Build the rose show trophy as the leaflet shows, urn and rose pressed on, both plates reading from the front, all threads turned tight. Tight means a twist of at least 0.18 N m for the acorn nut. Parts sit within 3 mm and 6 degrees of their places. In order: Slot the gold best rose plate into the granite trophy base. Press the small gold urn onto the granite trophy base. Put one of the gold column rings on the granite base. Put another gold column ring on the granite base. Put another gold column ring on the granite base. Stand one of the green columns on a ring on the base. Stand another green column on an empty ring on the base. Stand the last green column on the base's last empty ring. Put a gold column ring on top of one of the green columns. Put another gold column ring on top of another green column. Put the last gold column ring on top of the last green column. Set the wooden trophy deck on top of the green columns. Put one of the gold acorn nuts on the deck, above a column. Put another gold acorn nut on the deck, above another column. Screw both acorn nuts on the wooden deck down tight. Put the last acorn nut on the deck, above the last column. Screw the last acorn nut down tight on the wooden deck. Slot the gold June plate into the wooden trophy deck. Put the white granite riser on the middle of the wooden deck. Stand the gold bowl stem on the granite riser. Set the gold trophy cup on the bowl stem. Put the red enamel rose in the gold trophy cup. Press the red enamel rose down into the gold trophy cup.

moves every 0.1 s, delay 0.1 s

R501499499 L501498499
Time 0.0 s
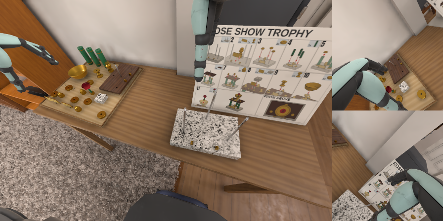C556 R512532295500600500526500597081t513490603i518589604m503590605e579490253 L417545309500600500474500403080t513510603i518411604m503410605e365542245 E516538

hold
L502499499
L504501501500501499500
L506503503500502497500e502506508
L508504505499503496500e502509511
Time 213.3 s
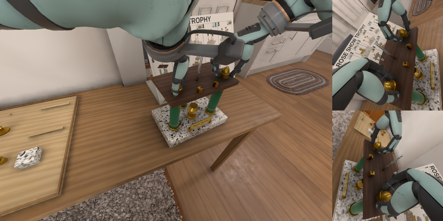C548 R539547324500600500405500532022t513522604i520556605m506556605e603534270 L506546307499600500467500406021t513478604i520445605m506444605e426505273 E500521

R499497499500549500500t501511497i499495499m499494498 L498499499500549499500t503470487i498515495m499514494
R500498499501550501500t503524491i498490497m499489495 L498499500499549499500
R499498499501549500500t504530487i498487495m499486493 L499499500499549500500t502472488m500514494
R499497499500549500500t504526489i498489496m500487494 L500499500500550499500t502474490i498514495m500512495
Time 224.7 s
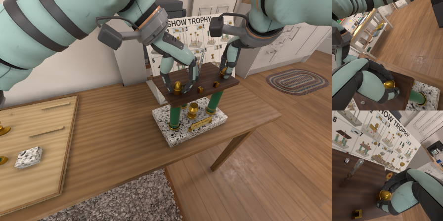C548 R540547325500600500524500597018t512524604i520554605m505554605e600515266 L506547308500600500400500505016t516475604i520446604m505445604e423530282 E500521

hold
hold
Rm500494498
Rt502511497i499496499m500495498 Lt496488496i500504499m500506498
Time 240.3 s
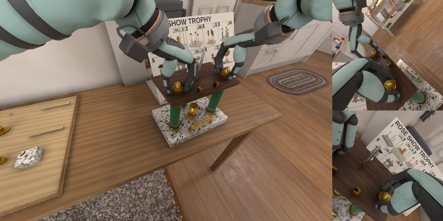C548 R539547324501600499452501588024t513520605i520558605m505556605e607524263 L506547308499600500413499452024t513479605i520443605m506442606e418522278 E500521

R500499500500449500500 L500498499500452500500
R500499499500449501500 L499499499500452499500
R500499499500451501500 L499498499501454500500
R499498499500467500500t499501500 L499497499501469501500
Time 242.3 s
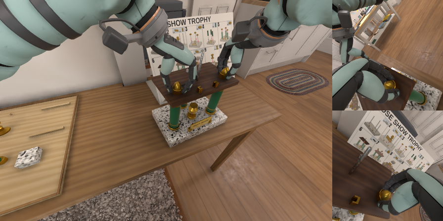C548 R540547324500600499501501600017t511525604i520555605m505554604e605520264 L506547308499600500400499500017t515476604i520446605m505446605e420527281 E500521

R499497500501513500500t505520493i498493498m500493497
Rt505516495i499495498m500495498 Lt497487496i500505499m500505498
Rt505512497i499497499m500497499
R500499499t504510497i499498499m500498499 L500499499i500504499
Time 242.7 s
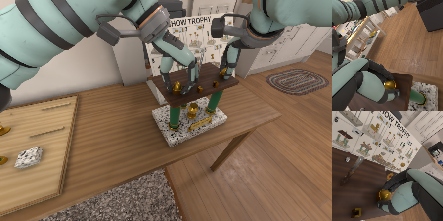C548 R540547324499600500522500598018t511524604i520555605m506554605e600515266 L506547308500600500402500520018t515476604i520446605m505446605e425530283 E500521

Ri499497499
hold
hold
L500499499
hold
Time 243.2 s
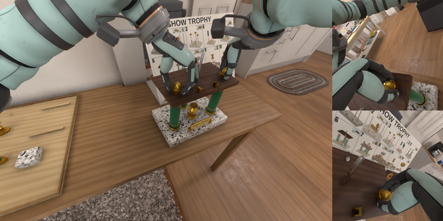C548 R540547324499600500522500598019t512524604i520556605m506555604e600515265 L506547308500600500402500520017t514476604i520446605m505445605e425530283 E500521

hold
hold
hold
R499498500500492499500t502505499i500498500m500498500 L501498500500492500500t499493498i500502499m500503499
R499497501500481499500t500501500i500499500m500499500 L501498501500482500500t500499500i500501500m500501500
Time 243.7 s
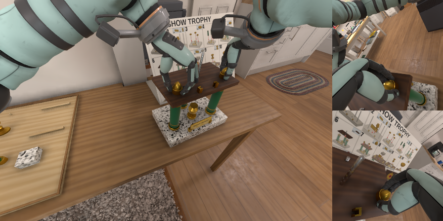C548 R540547324499600500522500598019t512524604i520556605m506555604e600515265 L506547307500600500402500520017t513476604i520446605m505445605e425530283 E500521

R499497501499467500500t500499500i500501500m500501500 L501499501501469500500t500501500i500499500m500499500
R499498500499455500500t499499500i500502500m500502500 L500499500501458500500t500501500i500498500m500498500
R500498499500451500500 L500498498500454500500t500501500i500498500m500497500
R500498499500450500500i500501500 L500497498500453499500m500498500
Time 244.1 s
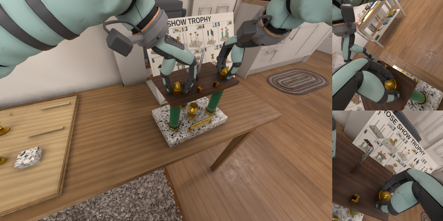C548 R539547324501600499475501597022t513521605i520557605m505556605e606522264 L506547308499600500403499474022t513479605i521445605m505444605e418524279 E500521

R500499499500450501500i500499500 L500498498500453499500
R500499500500450501500 L500498499500452500500
R500499500500450501500 L500498499500452500500i500499500
R499499499500453500500 L499498499501456500500
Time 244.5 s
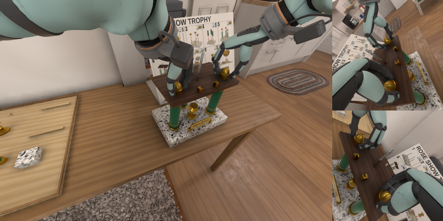C548 R540547324501600500415501552023t512521604i520557605m506557605e607531266 L506547308500600499445499416024t513480605i521444605m505442605e420509274 E500521

R499499499500471500500 L499498499501473501500
R499498499500490500500
L499498498500498500500t500499499
hold
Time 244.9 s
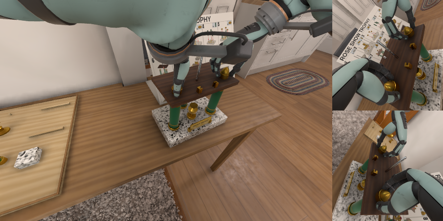C548 R540547325500600500400500509023t512522604i520557605m506557605e601534271 L506547308500600500484500401025t513480605i521443605m505442605e429500270 E500521

hold
R499499498500509500500t501503500i500498500m500498500 L499499499500508500500t500497500i499502500m500502500
R499499498500519500500t501507499 L499499499500518500500t500496500i499503500m500504500
R499499499500532500500t502519494i499492498m499492497 L499499499500531500500t500498500i499500500m500501500
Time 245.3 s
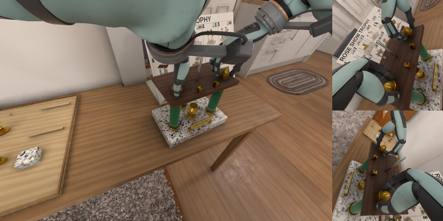C548 R540547324500600500401500515022t512522604i520556605m506556605e602534270 L506547308500600500480500402024t513479604i520443605m505443605e427501270 E500521

R499498499500544500500t504529488i498487495m499488494 L499499499500541500500t501487497i499505499m500504498
R498498499500548500500t504526490m499489495 L498499499500545500500t502476491i499510496m500510495
R498498499500549500500t504524491i499488496m500490496 L498499499500547499500t502471487i498514495m500513494
R498497499500549500500t505523492i499489497m500491497 L499498501500547499500t501474489i499511496
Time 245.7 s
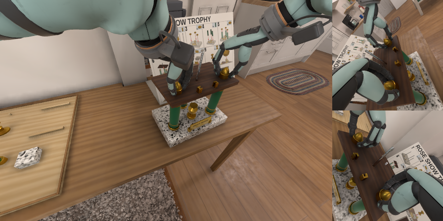C548 R540547325501600500428501569017t511525604i519555605m505554604e608529264 L506547307499600500430499428017t515476604i519447604m505445604e418513275 E500521

R499497499501549500500t505521492i499490497m500492497 L499498501500547499500t500474489i498512496m499514495
R499498499501549500500t505519494i499492498m500493498 L499498501499547500500t498475489m499512495
R499497500501546500500t504516495i499493498m500495498 L500498500499543500500t497478491i499510497m500511496
R499497500501529500500t504513496i499494499m500496499 L500499500500527499500t495481493i499509497m500508497
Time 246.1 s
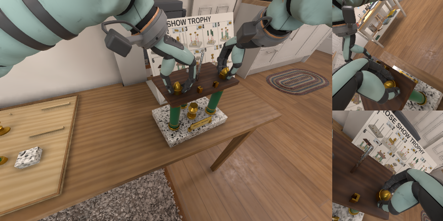C548 R540547324500600499495501600017t511525604i520554605m505554604e604519264 L506547308499600500400499492015t517474604i519447604m504446604e420526281 E500521

Rt504512497i499495499m500497499 Lt494484495i499507498m500507498
Rt504511497i499497499m500498499 Lt494487496i499505499m500505498
Rt504509498 Lt494489496i500504499
Ri499497499m500498499 L500499499t494491497i500503499m501504499
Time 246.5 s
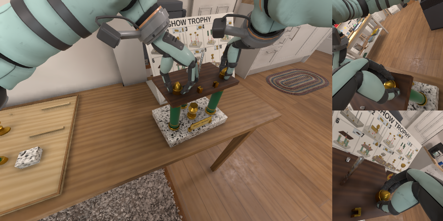C548 R540547325499600500521500598018t511523604i520555605m505554605e601515265 L506547308500600500401500516016t516476604i519447605m505446605e424529282 E500521

hold
L500499500t495490497
Li500502500
Rt503508498i500497499 Lt497491498
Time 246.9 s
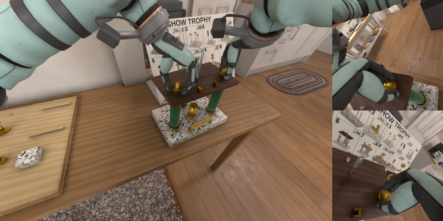C548 R540547325499600500520500598019t511523605i520555605m505554605e600515265 L506547307500600500401500515017t514477604i520448604m506445605e424529282 E500521

R499498500499493499500t501503500i500499500m500499500 L500499501500494500500t499496499i500501500m500502499
R499498500499484499500t500499500i500501500m500501500 L500499501500485500500t501500500i500500499m500499500
R499499500499471499500t500499500 L500499501500472500500t500501500i500499500
R499499499500458500500t500499500i500502500m500502500 L500499501500461500500t500502500i499498500m500498500
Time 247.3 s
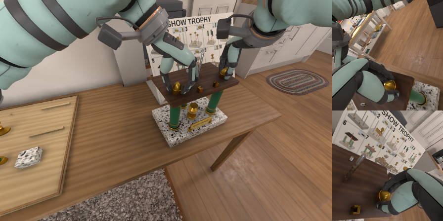C548 R540547325500600500509500600021t512522605i520555605m505554605e602517265 L506547308500600500400500505019t514478604i521447605m506444605e422528282 E500521

R500498499500452500500t500499500i500502500m500502500 L500498499500456500500i499499500
R500498499500451500500m500502500 L500498498500454500500
R500498499500451500500t500499499m500501500 L499498498500454500500
R500499499500451500500 L499498499500454500500
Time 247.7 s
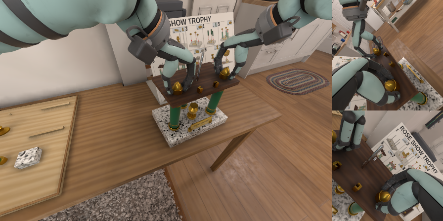C548 R539547324501600500444501583025t512520605i520557605m505557605e608527263 L506547308499600500418499443024t513480604i520445605m506443605e417517276 E500521

R500499499499451501500 L500498499500454500500
R499499499499453501500m500501500 L500498499501455500500
R499499499500468500500t501501500 L499497499501469500500
R499499499500487500500i500501500 L499497498501488500500
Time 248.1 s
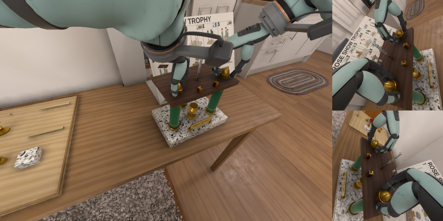C548 R540547324500600500403500523026t512519604i520558605m505557605e603533269 L506547308500600499474499403024t513480604i520444605m506442605e426502271 E500521

Lt500498500
Lt500499500
R499498499500501499500i500499500m500499500 Lt499498500m499502500
R499498499500507499500t500504500i500496500m500496500 L500499499500507500500t499496499
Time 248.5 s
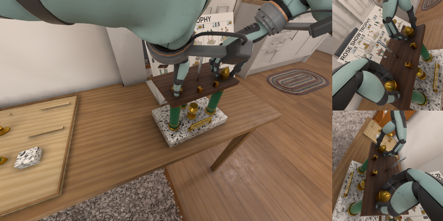C548 R539547324500600500401500511026t512520604i520558605m505558605e601534271 L506547308500600500485500401023t513480604i520444605m506442605e429500270 E500521

R499498499500516500500 L500499499499515500500t501482495i499507498m499508497
R499498499500529500500t500499500i500499500m500499500 L499499499499527500500t503470488i498513496m499513494
R499498499500541500500t501506498i500498499m500499499 L498499499500540500500t504467485i498515495m499515493
R499498499501546500500t503519494i499492497m500493497 L498498500500546499500t503470486i498512496m500513494
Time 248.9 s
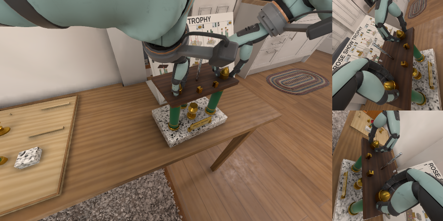C548 R539547325501600500407501537022t512521604i520556605m505555605e605532268 L506547308499600499462499408017t514476604i519447604m505446604e423505272 E500521

R500498499501547500500t504529488i498487495m500487494 L498498500500547499500t501472488i498513496
R499498498500548500500t505532486i498485495m499487494 L499498500500547499500t500475490i499511496m500512495
R498498499500548500500i498484495m499487495 L499499501500547500500t498479492i499510497m500510496
R498498499500547500500t506529487i498485495 L499499500500547500500t498482494i499507498m500507498
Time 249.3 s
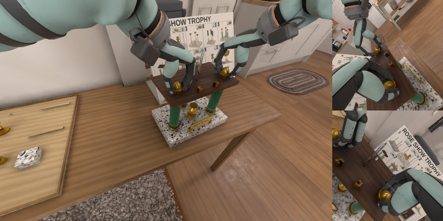C548 R540547325501600499455501589016t511525603i520554604m505553604e608525263 L506547307499600500411499455016t515475604i519447605m505446604e417520277 E500521

R499498499500546500500t507527489i497487496m500490496 L500499500500546499500t497486496i499505499m500505499
R499498500501532499500t508522492i497490497m500492497 L500499500500531499500t496489497i500504499m500504499
R499497500501513499500t507517495i498493498m500494498 L500499500500512499500t496491497i500503499m500503498
Rt507513497i499495499m501497499 Lt496493498i500502499m500502499
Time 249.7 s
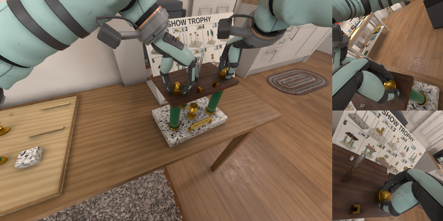C548 R540547325500600500516500599016t509524603i520553605m504552604e601516265 L506547308500600500401500515017t515476604i520446605m505446605e424529282 E500521

R499498500t506509498i499496499m501499499 Lm500503499
R500499499500500500500t506507499i499498499m501500500 L500499499t497489497i499503499m500504499
Lt497486496i499504499m500505498
Li499505499m500506498
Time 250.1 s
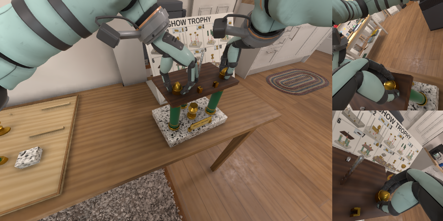C548 R540547325500600500519500598018t511523604i520554605m505553604e601516265 L506547308500600500401500517018t514477604i520447605m505445605e424529282 E500521

L500499500t498486496
Lt498487496
R498499500499494499500t502503499i500498500 L500499500500495500500t499494498i500502499m500503499
R497499500499486499500t499500500i501500500m500501500 L500499501500488501500t500501500i500499500m499500500
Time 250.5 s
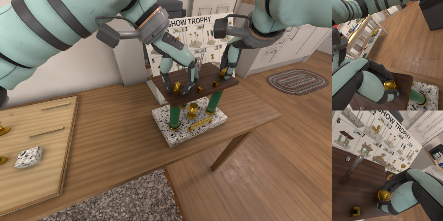C548 R540547325500600501519500598019t512523604i520555605m506553605e601516265 L506547308500600500401500517017t513476604i520447605m505445605e424529282 E500521

R498499500499474500500t500499500i500501500 L500499501499476501500m500499500
R498499499499460500500t500499500i500502500m500502500 L500499500500463500500t500501500i500498500m500498500
R499499498500453500500t500499500i499502500m500502500 L499498499501456500500t500501500
R500498499500452500500i500501500m500501500 L499497499500454499500
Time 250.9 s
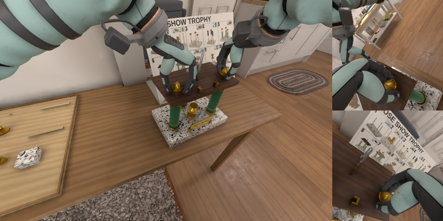C548 R539547324500600499480501598022t512521605i520556605m506555605e606521264 L506547308499600500402499480022t513479604i520445605m505444605e419525280 E500521

R501498499500452500500 L500497498500454499500m500499500
R500499499500452500500 L500498498500454500500
R500499500500452500500m500501500 L500499499500454500500
R500499499499452500500 L500498499500454500500
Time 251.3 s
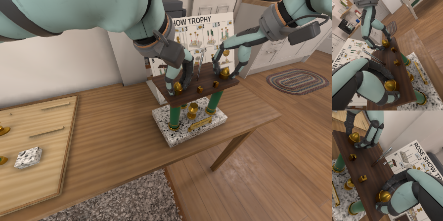C548 R539547324501600500419501559024t512520605i520557605m506556605e608530265 L506547308500600499438499421023t513479604i520444605m505443605e419511274 E500521

R499499499500465500500 L499498499501466500500
R499498499500484500500i500501500m500501500 L499498499501485500500
Lt500499500
R498498499500500500500t501500500
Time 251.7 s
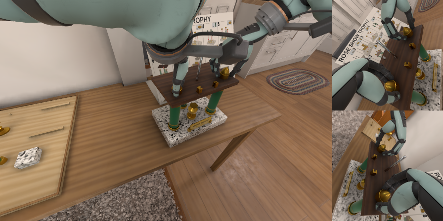C548 R540547325500600500401500512025t512520605i520557605m506557605e601533271 L506547308501600500482500402024t513480604i520444605m505443605e428500270 E500521

Lt500498500
Rt501502500 Lt500499500i500499501
R500499498500506500500i500498500m500498500 L500498499500505500500t500498500
R499499498500514500500t501511498i499496499m500496499 L499498498500513500500t500489497i499504499m500505498
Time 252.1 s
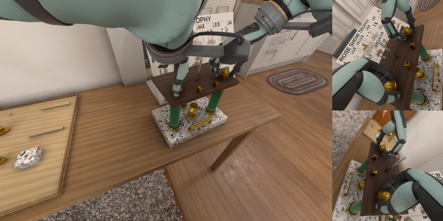C548 R539547325500600500401500513025t513521605i520558605m506558605e601533271 L506547308500600500481500402024t513480605i520444605m505443605e428500270 E500521

R499499499500525500500t502523492i499490497m499490496 L499499498500524500500t502476492i498510497m500511496
R499498499500539500500t504533485i498485495m499485494 L499499499500536500500t503467485i498515494m499515493
R498498499500546500500t504528488i498487496m499488495 L499498500500544500500t502471488i498512496m499512495
R498497499500547500500i498487496 L498498500500546500500i498512496m499513495
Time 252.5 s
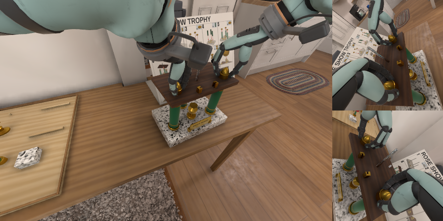C548 R540547325501600500418501557017t512525604i520555604m505554604e606531266 L506547308499600500442499419016t514475604i520447604m505446604e421508273 E500521

R498498499500548500500t505526489m500490496 L498498501500546499500t501473489i498511497
R498498499501548500500t504523491i499489497m500492497 L499498501500546499500t500476490i499510497m500511496
R498498500501548500500t504520493i499491498m500493498 L499499501500545499500t499479492i499508497m501509496
R499498500500548500500t504517494i499493498m500494498 L499499501499546499500t497483495i499506498m501506498
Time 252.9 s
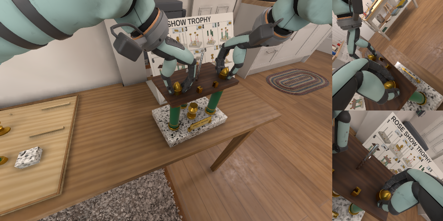C548 R540547325500600499477501597017t511525604i520555605m505554604e607523263 L506547308499600500403499476016t516475604i520447605m504447604e418523279 E500521

R499497500500535499500t504514495i499494498m500496498 L500499501499534499500t496487496i500504499m501505499
R499497500501516499500t504512497i499496499m500497499 L500499500500515499500t496489497i500504499m500504499
Rt504511497m500498499 Lt495490497i500503499
Rt504512497 Lt496492497m500504498
